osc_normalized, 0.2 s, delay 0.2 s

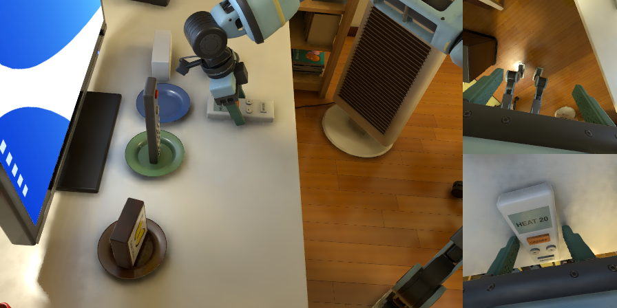R 273 -647 17, -29 29 -91, -70 -71 0, 69. L 431 -34 287, 0 0 -100, 0 -100 0, 110. Camera 812 -190 764, -46 -40 -79, -73 68 9

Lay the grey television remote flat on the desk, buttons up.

[0.015, -0.012, 0.086, 0.000, 0.000, 0.000, -0.77, 0.000, 0.000, 0.000, 0.000, 0.000, 0.000, -1.00]
